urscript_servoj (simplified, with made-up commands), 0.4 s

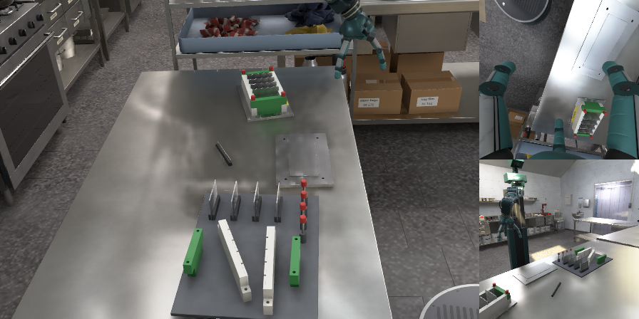R joints 26 77 2 -18 -115 -28, 541 -255 275, 0 0 -100, 100 0 0, 148, tips 0 -84 153, 73 42 153, -73 42 153. Torso joints 828. Base. Camera 472 1283 953, 24 -80 -55, -97 -24 -6
servoj([0.4495, 1.3453, 0.0321, -0.3144, -2.0050, -0.4896])
rq_move(0)
set_thumb([0.000, -0.084, 0.153])
set_index([0.073, 0.042, 0.153])
set_middle([-0.073, 0.042, 0.153])
set_torso([0.828])
set_base([0.000, 0.000, 0.0000])

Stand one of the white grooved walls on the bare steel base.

servoj([0.4519, 1.3452, 0.0322, -0.3135, -2.0028, -0.4920])
set_base([0.061, 0.001, 0.0522])
